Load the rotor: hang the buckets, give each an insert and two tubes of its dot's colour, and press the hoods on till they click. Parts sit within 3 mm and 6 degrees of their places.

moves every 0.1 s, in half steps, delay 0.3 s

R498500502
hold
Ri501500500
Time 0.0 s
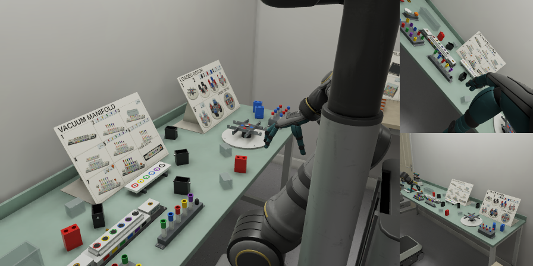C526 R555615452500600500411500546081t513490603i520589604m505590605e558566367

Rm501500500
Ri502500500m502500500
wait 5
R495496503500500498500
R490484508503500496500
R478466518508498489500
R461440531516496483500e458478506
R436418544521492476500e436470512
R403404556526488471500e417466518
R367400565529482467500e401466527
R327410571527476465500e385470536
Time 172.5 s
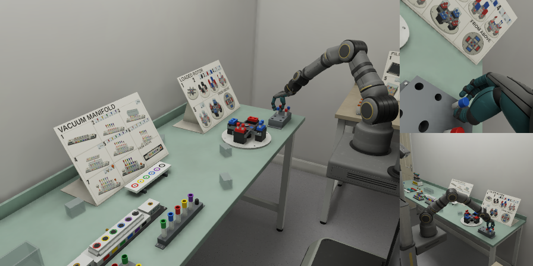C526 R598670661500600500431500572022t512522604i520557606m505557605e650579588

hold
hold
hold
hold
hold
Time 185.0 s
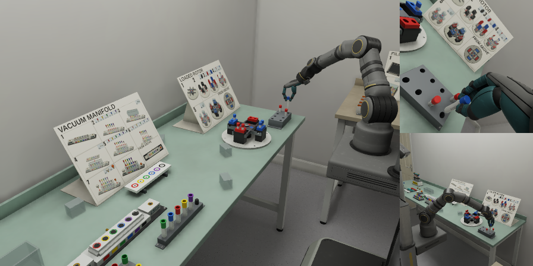C526 R610653662499600501415499552005t512530604i520550605m505547605e661574585

R353478411t501506499i499496499m500497499
R351492409500498500500
R351498409
R351500409t500507498
R351500409
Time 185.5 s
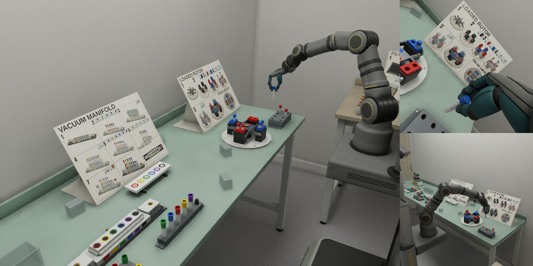C526 R586637647500600500415500552005t512530604i520549605m505547605e651567574

R351500411
R358502414
R369512421
R396530436
R427552455
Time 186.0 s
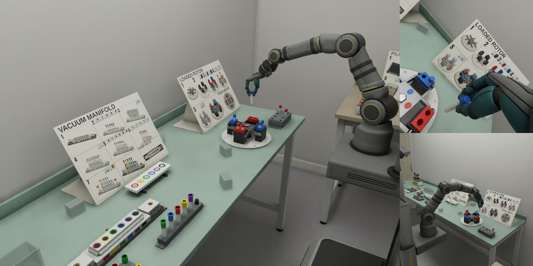C526 R555637629500600500414500552005t512531605i520549606m505546606e637570570

R458562473
R480556488
R493538495
R500520500
hold
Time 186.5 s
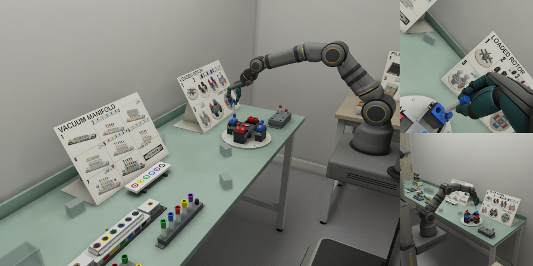C526 R535644616500600500414500552005t512531605i520549606m505546606e624577567

hold
hold
hold
R502502500501500504500
R506506499504500509500
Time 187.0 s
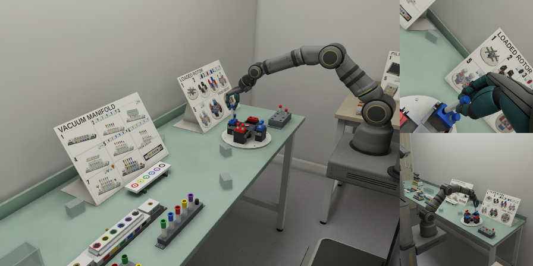C526 R534649616500600500414500552005t512531605i520549606m505546606e623578567

R507514497506500509500
R507520497507500507500
R504528499503500505500
R502534500
R502536502
R500538500
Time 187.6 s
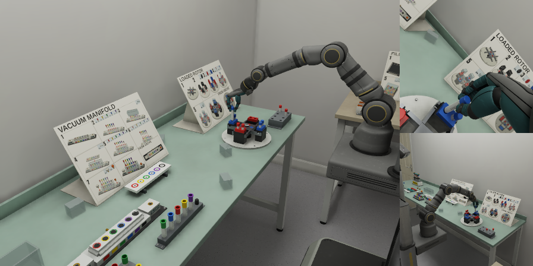C526 R535652615495600503414494551005t512531605i520549606m505546606e624577567

R500536500
R500534500
R502526500
R502518500
hold
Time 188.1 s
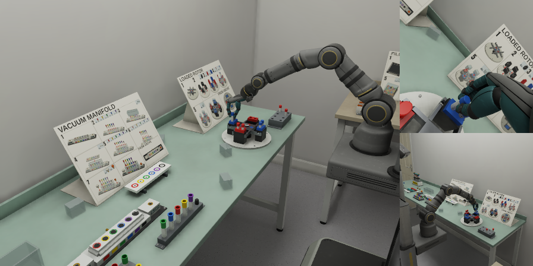C526 R535659615494600503415494552005t512531605i520549606m505546606e622579568

R500504502
hold
hold
hold
Rt501505499i500497499
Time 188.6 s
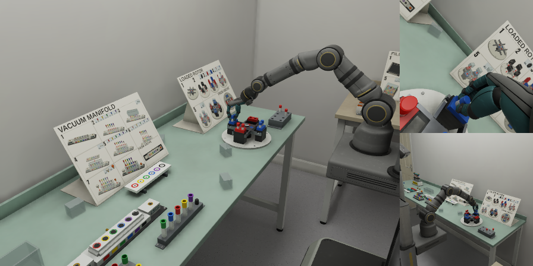C526 R535662615494600503415494551005t512531605i520549606m505546606e621580568

Rt500502500i500499500m500499500
Rt500499500i500501500m500501500
Rt500499500i500502500m500502500
Rt500498500i500502500m500502500
Rt500498500i500503500m500503500
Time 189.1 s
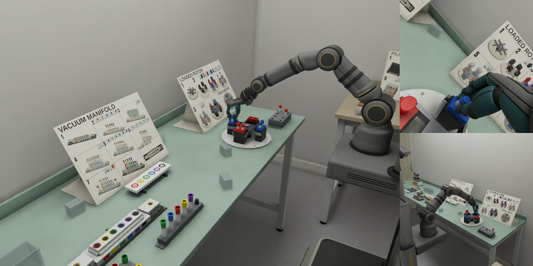C526 R535662616494600503415494551006t512530605i520550606m505547606e621580568

Rt500495500i499505500m500507500
Rt500493500i500506500m500508500
Ri500503500
Rt501497500
Rt501499499
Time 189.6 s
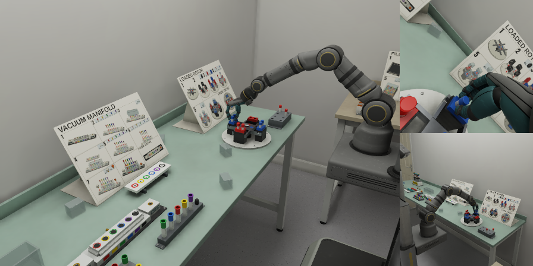C526 R535662616494600503415494551016t512526605i520555606m505553606e621580568

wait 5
R502496500
R502484500
R502466500
R509440506500506500500
R522422513500514500500
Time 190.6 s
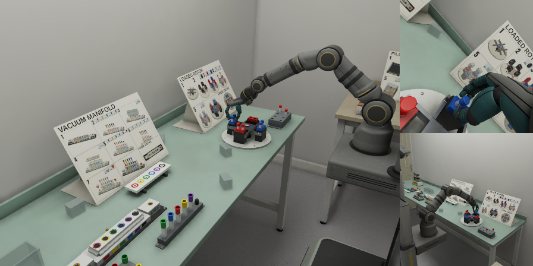C526 R535662616494600503415494551023t513522604i520557606m505557606e621580568

R551428529500532500500
R583450545498550498500
R616474564496570497500
R636490576496584497500
R649496583496594497500
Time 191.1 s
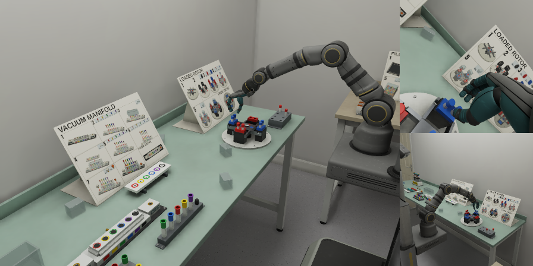C526 R538651617494600504418493557023t513522604i520557606m505557606e625575565

R654498586496596497500
R656498586498598498500
R656500588498598498500
R656506586496598497500
R654516586496596499500
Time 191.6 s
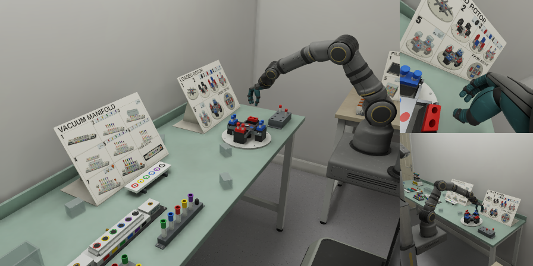C526 R564648631498600503461497592023t513522604i520557606m505557606e626570555

R643534580496588499500
R625550570498576500500
R590570551498556500500
R559582532500536500500
R529582516500520500500
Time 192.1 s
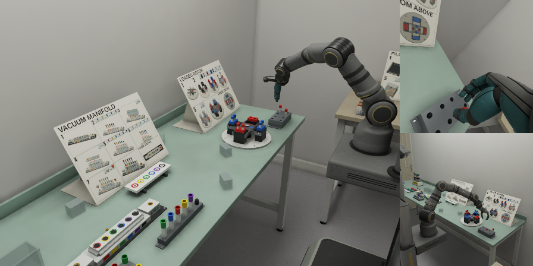C526 R595650649499600500527500596023t513522604i520557606m505557606e622574557

R513572507
R504554503
R500538500
R500520500
hold
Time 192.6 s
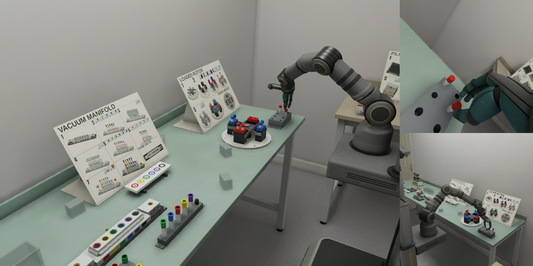C526 R608665656499600500552500585023t513522604i520557606m505557606e616583564

hold
hold
Rt500502500i500496499m500496499
Rt500504500i500493499m500494499
Ri500494500m500494500
Rt500504500i500496500m500495500
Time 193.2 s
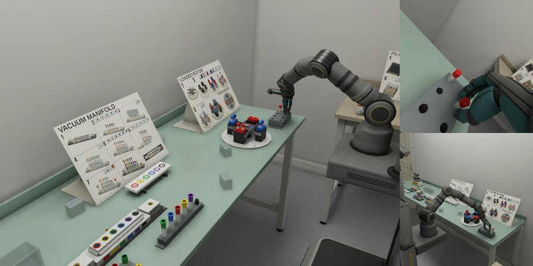C526 R608670656499600500552500585023t513522604i520557606m505557606e615585565

Rt500504500i500495500m500495500
Ri500495500m500495500
Rt500504500i500495500m500495500
Rt500501500i500499500m500499500
Rt500506499i499498499m500498499
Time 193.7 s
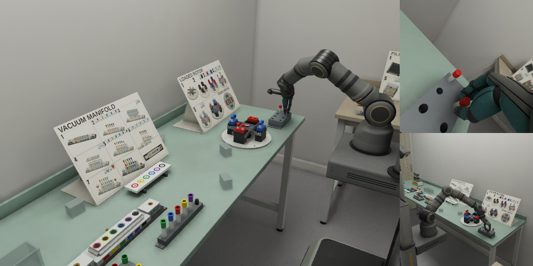C526 R608670656499600500552500585010t513527604i520549605m505549605e615585565

Rt500507498m500498498
R500498502t500508498i499496499m500496498
R500486502
R500466500
R498432498t501507498
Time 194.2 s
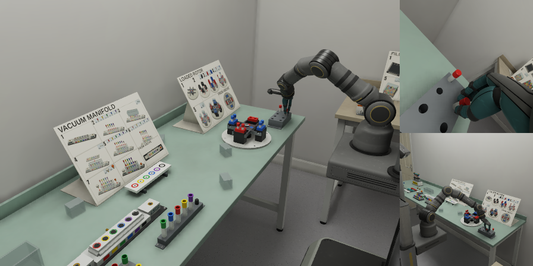C526 R608670656499600500552500585007t513528605i520547606m506547606e615585565

R493404495
R473382482
R450376465
R418394441
R393420422500500498500
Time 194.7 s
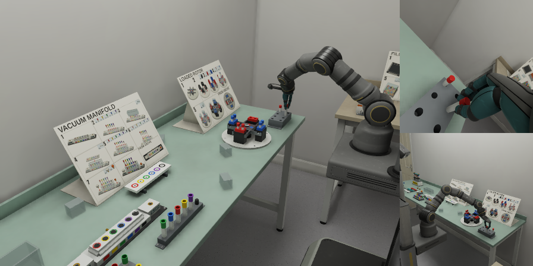C526 R607662655499600500552500585006t513528605i520546606m506547605e617581563

R376456408
R367480402
R367496402
R370506405
R390524419
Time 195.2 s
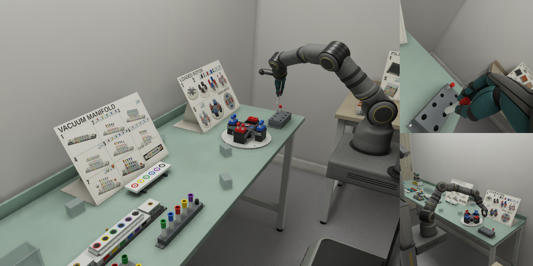C526 R591642644500600501552500585006t513528604i520546606m506547605e619576554

R413540436
R445546458498500500500
R470540478
R489526492
hold
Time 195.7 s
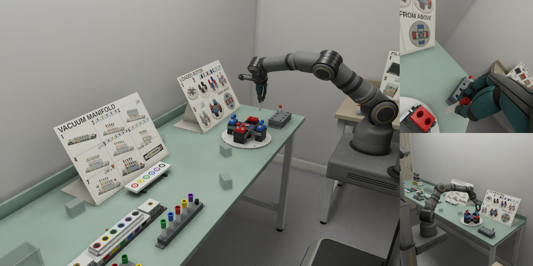C526 R567644626500600501552499585006t513528604i520546606m506547605e611583548

hold
hold
R502500502
hold
hold
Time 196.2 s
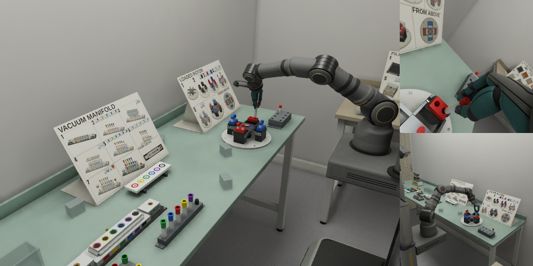C526 R563650623500600500552500585006t513528604i520546606m506547605e609586547

R500502502504500501500
R500508500508500500500
R500516500508500500500
R500524500
R500530500
R500532502502500500500
R500536500
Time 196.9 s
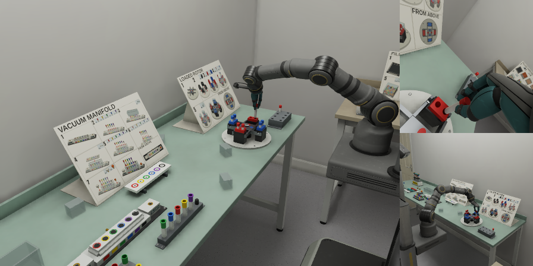C526 R563651623500600504552497585006t513528604i520546606m506547605e608587546

R502536500
R500534500
R500532502
R500526502
R500518502
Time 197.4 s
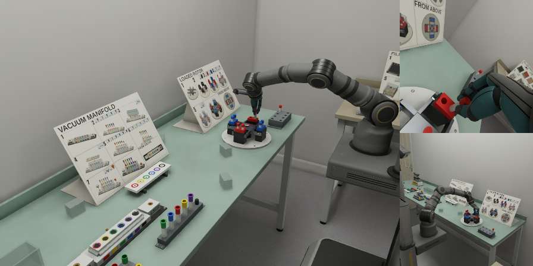C526 R563658623500600505552496585006t513528604i520546606m506547605e607589546

hold
hold
R502500500
hold
hold
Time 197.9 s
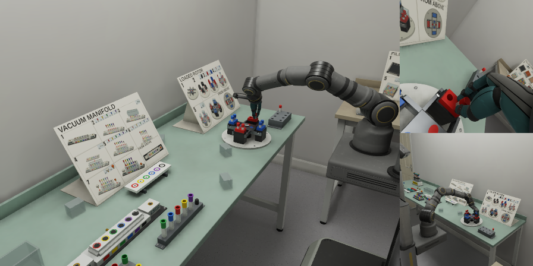C526 R562662623500600505552496585006t513528604i520546606m506547605e605592546

hold
Rt501503499i500498499m499498499
Rt500499500i500499500m500499500
Ri500501500m500501500
Rt500499500i500502500m500502500
Rt500498500i500503500m500503500
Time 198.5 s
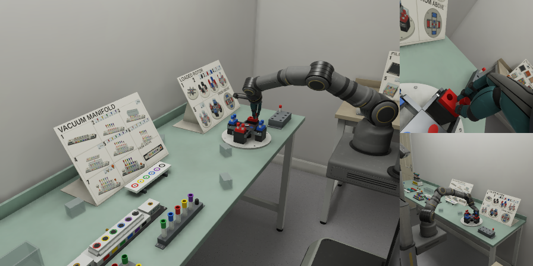C526 R563663623500600505552496585006t513528605i520546606m506547605e606591546

Rt500497500i500503500m500503500
Rt500494500i499509500m500508500
Rt500496500
Rt500498500
Ri500502500
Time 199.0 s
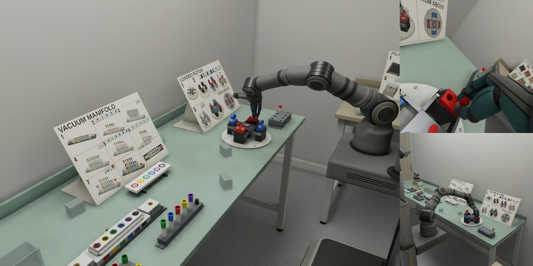C526 R563663623500600505552496585012t513525605i521549606m506550606e606591546

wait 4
R502492502
R502478502
R503456505
R508430510
R522424525
